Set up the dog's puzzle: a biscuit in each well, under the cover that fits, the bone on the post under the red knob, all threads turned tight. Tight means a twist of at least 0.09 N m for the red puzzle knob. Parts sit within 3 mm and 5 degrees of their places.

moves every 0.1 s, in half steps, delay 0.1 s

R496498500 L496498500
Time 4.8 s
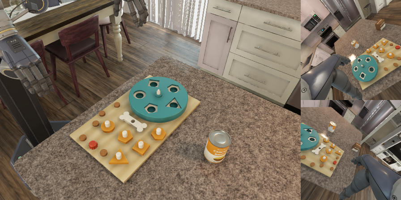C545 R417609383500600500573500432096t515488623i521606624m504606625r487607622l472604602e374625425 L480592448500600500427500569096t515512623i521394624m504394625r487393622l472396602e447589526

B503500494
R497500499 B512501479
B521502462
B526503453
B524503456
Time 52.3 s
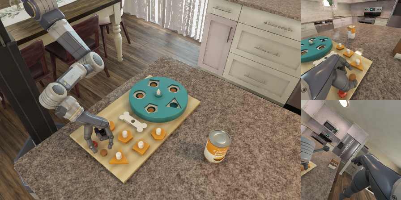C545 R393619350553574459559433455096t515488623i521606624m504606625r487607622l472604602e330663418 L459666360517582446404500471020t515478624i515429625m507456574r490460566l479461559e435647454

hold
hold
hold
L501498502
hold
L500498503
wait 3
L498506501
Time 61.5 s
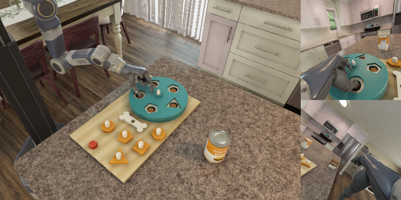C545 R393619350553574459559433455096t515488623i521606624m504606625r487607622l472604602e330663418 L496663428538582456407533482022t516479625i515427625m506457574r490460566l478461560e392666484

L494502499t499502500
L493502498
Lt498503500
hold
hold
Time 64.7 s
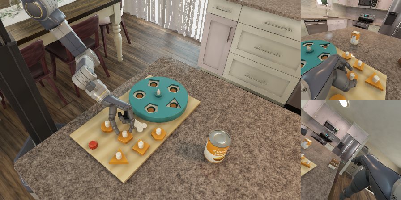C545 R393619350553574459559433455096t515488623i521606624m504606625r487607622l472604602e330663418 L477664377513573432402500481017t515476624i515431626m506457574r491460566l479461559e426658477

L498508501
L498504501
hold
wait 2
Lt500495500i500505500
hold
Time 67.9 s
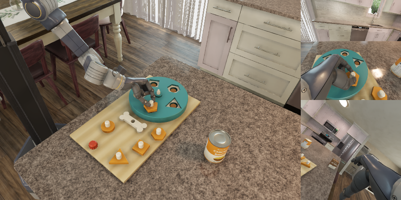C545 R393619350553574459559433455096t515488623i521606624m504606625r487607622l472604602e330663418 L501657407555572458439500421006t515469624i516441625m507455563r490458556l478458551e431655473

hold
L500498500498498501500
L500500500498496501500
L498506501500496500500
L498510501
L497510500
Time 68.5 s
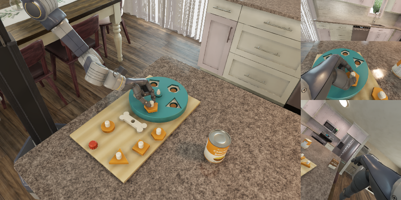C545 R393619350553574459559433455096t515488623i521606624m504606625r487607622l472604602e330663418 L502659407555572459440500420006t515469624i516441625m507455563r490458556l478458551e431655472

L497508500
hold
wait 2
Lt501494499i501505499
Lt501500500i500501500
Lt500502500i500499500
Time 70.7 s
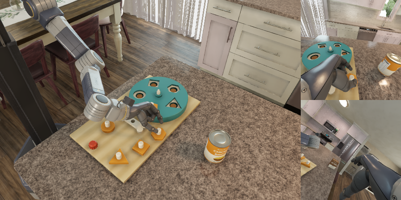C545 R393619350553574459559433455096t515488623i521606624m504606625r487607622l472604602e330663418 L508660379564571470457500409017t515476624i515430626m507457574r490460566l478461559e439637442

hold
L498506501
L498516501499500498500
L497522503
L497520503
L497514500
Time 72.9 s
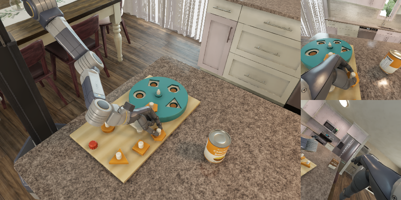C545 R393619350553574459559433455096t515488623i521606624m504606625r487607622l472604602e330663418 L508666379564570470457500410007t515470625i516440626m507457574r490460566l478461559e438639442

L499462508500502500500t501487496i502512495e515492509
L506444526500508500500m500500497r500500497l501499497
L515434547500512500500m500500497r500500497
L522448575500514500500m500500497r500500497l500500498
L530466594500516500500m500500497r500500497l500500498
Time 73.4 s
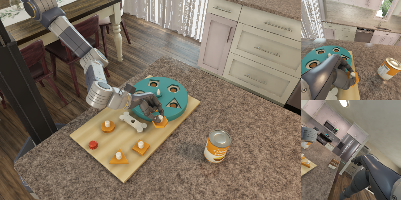C545 R393619350553574459559433455096t515488623i521606624m504606625r487607622l472604602e330663418 L510652386562570465451500413005t515469624i516441625m507457570r490460562l479460556e442639449

L533486605500516500500m500500497r500500497l500500498
L533500605499514498500e484536592
L533508605500514497500m500500497r500499497l500499498e476534588
L531512603502516499500e467532580
L531514599500516500500m500500497l500499498e460528568
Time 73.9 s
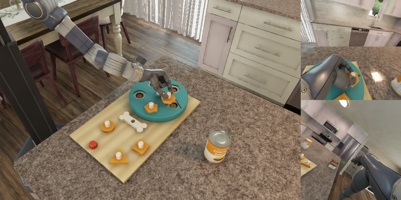C545 R393619350553574459559433455096t515488623i521606624m504606625r487607622l472604602e330663418 L519651415556570457439500421005t515469624i516441625m507456566r490459558l479460553e439650474

L527514591499514498500e460524555
L522514575499510498500m500499498r499499499l500499499e466518540
L515514554500506500500e477510526
L508512532
L503510516t502488497r500498499
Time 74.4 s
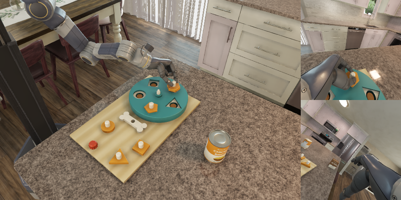C545 R393619350553574459559433455096t515488623i521606624m504606625r487607622l472604602e330663418 L526656435551570451431500428006t515469624i516441625m507455563r490458556l478458551e429656488

L499506508
hold
hold
hold
L496500498
L496504498500498500500
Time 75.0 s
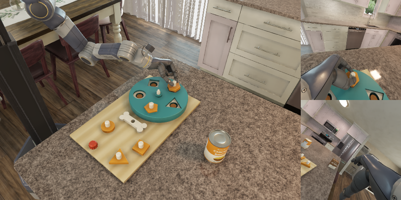C545 R393619350553574459559433455096t515488623i521606624m504606625r487607622l472604602e330663418 L526657436552570451431500428006t515469624i516441625m507455563r490457556l478458551e428656488

L497508500498496501500
L498510501498496501500
L498508501
L497504500
hold
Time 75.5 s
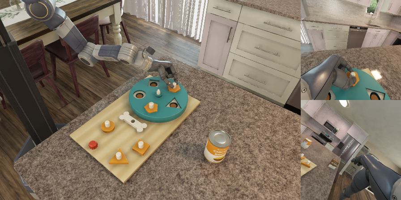C545 R393619350553574459559433455096t515488623i521606624m504606625r487607622l472604602e330663418 L527660436552570452433499426006t515469624i516441625m507455563r490457556l478458551e427657488

hold
hold
Lt501494499i501506499
Lt501500500i500501500
Lt500502500i500499500
Lt500503500i500498500
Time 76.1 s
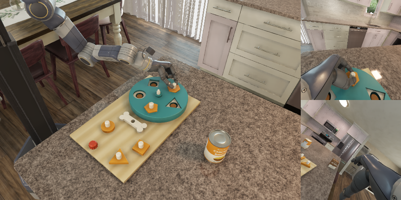C545 R393619350553574459559433455096t515488623i521606624m504606625r487607622l472604602e330663418 L526660436552570452433499426007t515470624i516440626m507455563r490457556l478458551e427657488

L497492500t500504500i500496500
L497484500t500506500i499492500m500500502r500501502l500501501
L495474497t500503500m500503504r500504503l500500503
L490466488500502497500t500502500m499501507r500501505l500501504
L474470464502508499500m499500504r500501503
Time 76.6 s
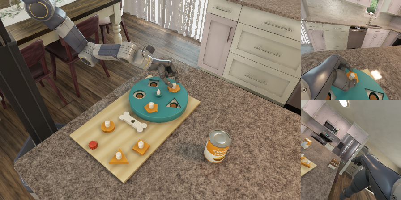C545 R393619350553574459559433455096t515488623i521606624m504606625r487607622l472604602e330663418 L526657436552570452433499426016t515476624i515433626m507456565r490458557l478459552e428656487

L460478440500514500500i500499500m500500503r500499505l501502505e510496490
L449486423500518500500m500499504r500501505l501502503e506498488
L445494419500522500500m500499504r500501505l501501503e502500486
L444500417500524500500m500499504r500500502l500500502e500502484
L445502416500524500500r500500501e502502483
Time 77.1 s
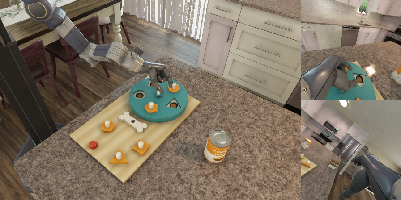C545 R393619350553574459559433455096t515488623i521606624m504606625r487607622l472604602e330663418 L515652419545570445423500436018t515476624i515430626m506456572r490460565l479461558e430656484

L445502416500524500500e505500481
L445502416500526500500e505498481
L446504417500526500500e508496481
L446506417500524500500e511494478
L444508417500524500500e513492474
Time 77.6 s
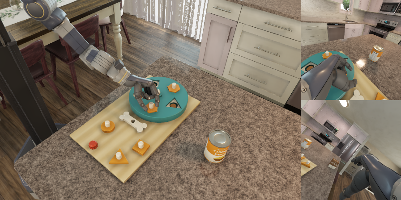C545 R393619350553574459559433455096t515488623i521606624m504606625r487607622l472604602e330663418 L500654395531571436410500456018t515476624i515430626m507456574r490460566l478461559e431655479

L446506417500524500500e513490472
L446508417500524500500e513488469
L446508417500524500500e515488467
L449508420499524498500e514488466
L450510425499522498500e514486466
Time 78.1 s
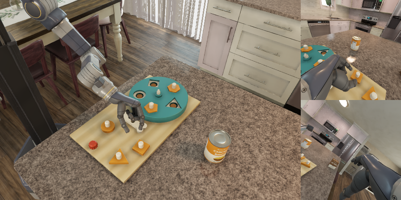C545 R393619350553574459559433455096t515488623i521606624m504606625r487607622l472604602e330663418 L485656371516571431403500478018t515476624i515430626m507456574r490460566l478461559e435652471

L457512437500516500500
L467510452500510500500
L478508469500506500500
L486508483
hold
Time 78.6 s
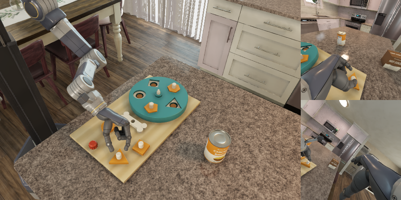C545 R393619350553574459559433455096t515488623i521606624m504606625r487607622l472604602e330663418 L474660355506571430400500491018t515476624i515430626m507456574r490460566l478461559e437650463

hold
L498498501
hold
L498500501
L498508501
L498516501
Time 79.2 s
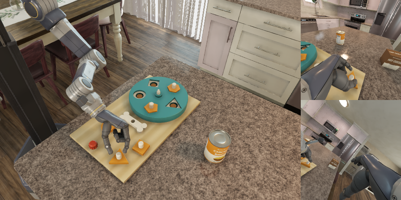C545 R393619350553574459559433455096t515488623i521606624m504606625r487607622l472604602e330663418 L474661354506571430400500491018t515476624i515430626m507456574r490460566l478461559e436650462

L498520501
L497520503
L497516503
L498508501
hold
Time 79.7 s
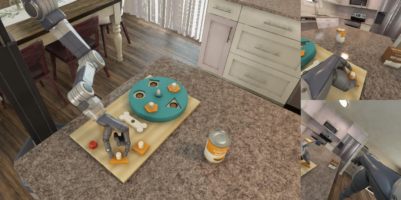C545 R393619350553574459559433455096t515488623i521606624m504606625r487607622l472604602e330663418 L474666354506571430400500491018t515476624i515430626m507456574r490460566l478461559e434651463

L498500501
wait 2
Lt500495500i500506500
Li500507500
Lt500495500i500507500
Lt500495500i501507500
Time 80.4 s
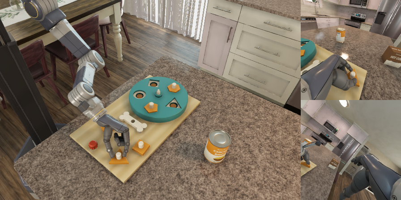C545 R393619350553574459559433455096t515488623i521606624m504606625r487607622l472604602e330663418 L474666354506571430400500491011t515472624i515436626m507456574r490460566l478461559e434652463

L498500501t500496500i501507500
L498498501t500496500i501507500
L498494501t500497499i501505498
L498488501t500492498i501508497m500500498r500500499l501500499
L500478503t501487496i502511495m500500497r500500497l501500497
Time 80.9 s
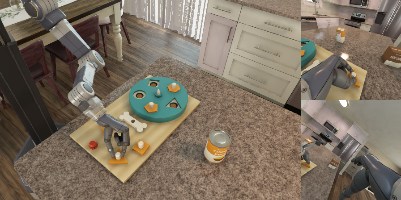C545 R393619350553574459559433455096t515488623i521606624m504606625r487607622l472604602e330663418 L474666354506571430400500491007t515470625i516441626m507456574r490460566l478461559e434652463

L502466506500502500500e516488500
L515454519500504500500t502486496i502512496m500500497r500500497e520486512
L530448537500504500500m500500497r500500497l501500498e519490523
L547454555500506500500t501488496m500500497l501499498e516496539
L558464569500506500500m500500497r500500497l500500498e512498550
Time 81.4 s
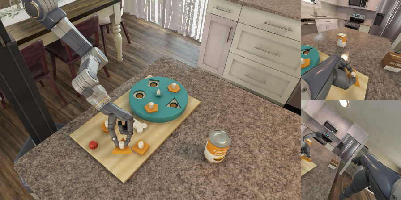C545 R393619350553574459559433455096t515488623i521606624m504606625r487607622l472604602e330663418 L479655360504571430400500494005t515469624i516441626m507456569r490460561l479461556e438649466

L564476577500506500500t501488497m500500497r500500497l500500498e508500555
L565486578499508498500e505500555
L567492577499508498500m500500497r500499498l500499498e503498554
L566494575500506500500e503494549
L565498578500506500500e504492546
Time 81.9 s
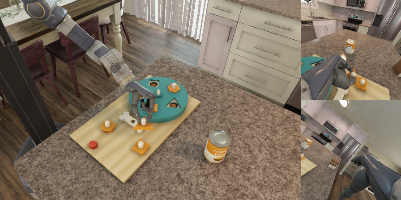C545 R393619350553574459559433455096t515488623i521606624m504606625r487607622l472604602e330663418 L497651381500571429400501501006t515469625i516441626m507456565r491460558l479460553e440649481

L565502578500506500500m500499498r499499499l500499499e505490545
L565504578500506500500e507486541
L564506577500506500500e509484537
L560508572500506500500r500499499l500499499e509484531
L554510564502506499500e509484524
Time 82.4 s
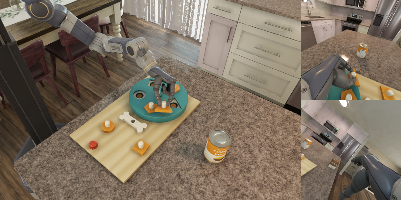C545 R393619350553574459559433455096t515488623i521606624m504606625r487607622l472604602e330663418 L516652402495571429400500507006t515469625i516441626m507455563r490459557l478459552e441646493

L540514550e505488516
L528516534500502500500
L513516520
L505512509
hold
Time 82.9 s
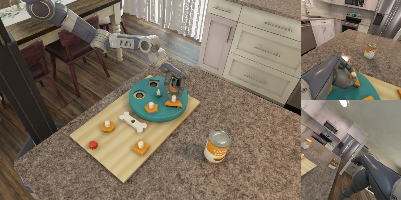C545 R393619350553574459559433455096t515488623i521606624m504606625r487607622l472604602e330663418 L525657413493571430400500510006t515469625i516441626m507455563r490458556l478458551e442644497

hold
hold
hold
L497500500501504502500
L499500498501508504500
L500502500
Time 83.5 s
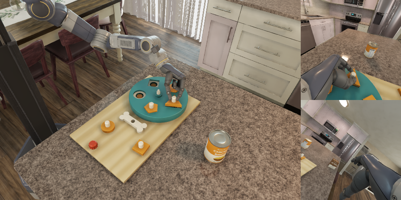C545 R393619350553574459559433455096t515488623i521606624m504606625r487607622l472604602e330663418 L525658413491571430401499512006t515469625i516441626m507455563r490458556l478458551e442644497

L498504501t502487496r500499499
L497508500
L497508500
L497506500
L498504501
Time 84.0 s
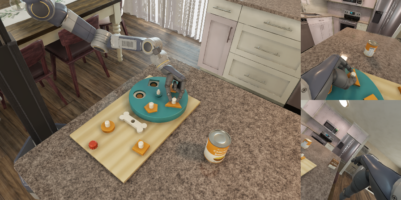C545 R393619350553574459559433455096t515488623i521606624m504606625r487607622l472604602e330663418 L526660413489571430401498513006t516469624i516441626m507455563r490457555l478458551e443643496

hold
hold
Lt501491497i501509497
Lt500497499i500503499
Lt500501500i500499500
Lt500502500i500498500
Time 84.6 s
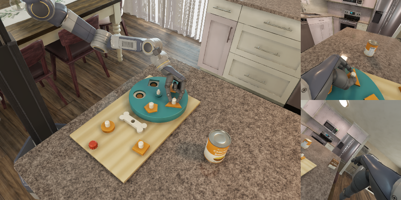C545 R393619350553574459559433455096t515488623i521606624m504606625r487607622l472604602e330663418 L526660413490571430401498513008t515470624i516440626m507455563r490457555l478458551e442643496

L497490500t500503500i500497500
L497482500t500504500i499496500
L493470495t500506500i499491500m500502503r500502504l501502503
L485462484t500503500m500501503r500501503l501503504
L466468458500496500500i500495500m500501508r500502507l500502504e507498492
L448482432500490497500m500500504r500501504e499510480
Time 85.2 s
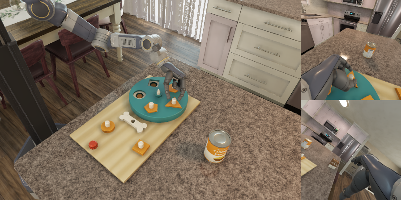C545 R393619350553574459559433455096t515488623i521606624m504606625r487607622l472604602e330663418 L524655411490571430401498513017t515476624i515432626m507456565r490459558l479460553e444642496

L437494415499488498500m499499505l500500502e492518465
L434502409499488498500m499499503r500500502e491520453
L432510409500488500500m500500502r500500502l500500502e491518448
L433512410500488500500m500500502r500500502e492516445
L435514413499488498500m500500502r500500502l500500502e492512442
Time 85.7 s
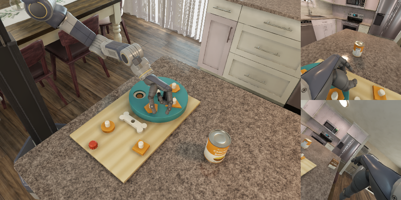C545 R393619350553574459559433455096t515488623i521606624m504606625r487607622l472604602e330663418 L509654388498571430400499502018t515476624i515430626m506456571r490460563l478460556e442647486

L439514418499488498500r500500502e492508442
L446516430499490498500e493504447
L459516446499492498500m500501501l501500501
L472514466
L485512481500498500500
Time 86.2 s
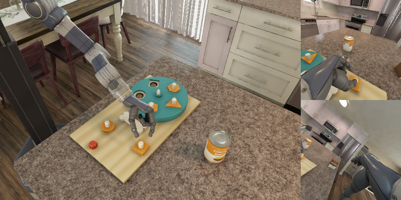C545 R393619350553574459559433455096t515488623i521606624m504606625r487607622l472604602e330663418 L494658367505571429400500493018t515476624i515430626m506456573r490460566l478460558e440649472

L492506493
hold
Ll500501501
L498498501
L498500501
L498508501
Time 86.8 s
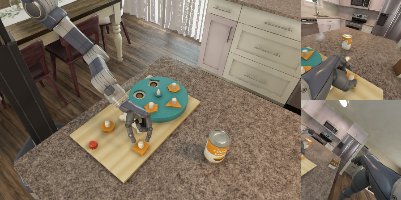C545 R393619350553574459559433455096t515488623i521606624m504606625r487607622l472604602e330663418 L492660365506571429400500492017t515476624i515430626m506457574r490460566l479461560e439649470

L498516501
L498520501
L498520501
L498516501
L498510501
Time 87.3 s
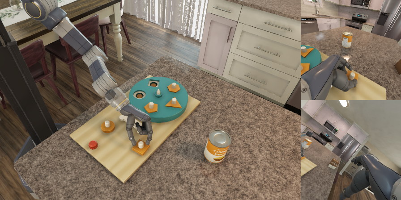C545 R393619350553574459559433455096t515488623i521606624m504606625r487607622l472604602e330663418 L492665365506571429400500492017t515476624i515430626m506457574r490460566l479461560e437651471

hold
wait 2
Lt500495500i500506500
hold
Lt500495500i500507500
Lt500496500i501507500
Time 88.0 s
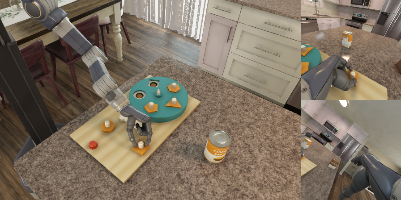C545 R393619350553574459559433455096t515488623i521606624m504606625r487607622l472604602e330663418 L492666365506571429400500492012t515473624i515434626m506457574r490460566l479461560e437651471

Lt500496500i501507500
Lt500496500i501507500
L498494501t500498499i500504498
L498488501t500494498i501508497m500500499r500500499l500499499
L498478501t501489497i502511496m500500497r500500497l501500497
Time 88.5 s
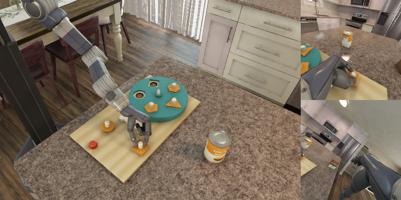C545 R393619350553574459559433455096t515488623i521606624m504606625r487607622l472604602e330663418 L492666365506571429400500492006t515470625i516440627m506457574r490460566l479461560e437651471

L497468505t501487496i502511496e516490500
L498452520502496499500m500500497r500500497l501499497e515488506
L503440536500492500500i501511496m500500497r500500497l501500497e512492511
L508440561500490500500t501488497m500500497
L508448581500490500500m500500497r500500497l500500498
